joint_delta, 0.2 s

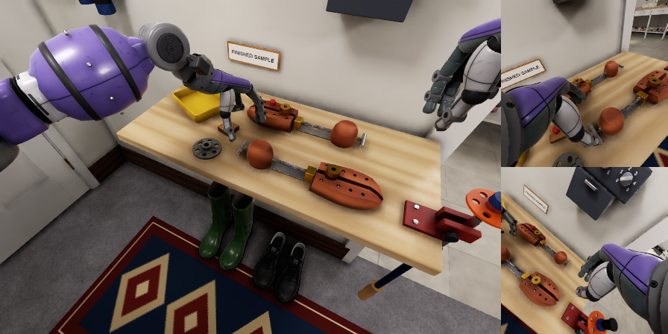R joints 152 59 -99 128 -102 85 -104, 472 -186 221, 0 1 -100, 99 -13 0, 18, tips 15 30 124, 24 63 126, 6 63 125, -10 40 66. L joints 101 44 -69 89 89 -57 14, 583 98 71, -20 -30 -93, -85 53 1, 76, tips 15 -2 124, 24 -92 126, 7 -92 125, -10 -42 61. Torso joints 378. Base. Camera 178 14 404, 65 12 -75, 18 -98 0

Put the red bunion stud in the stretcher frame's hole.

R490512530493511516474501t500500500i501500500m500499500r500500500 L546499452506338487608501t500501500i500499500m500500500r500501504 B500500500
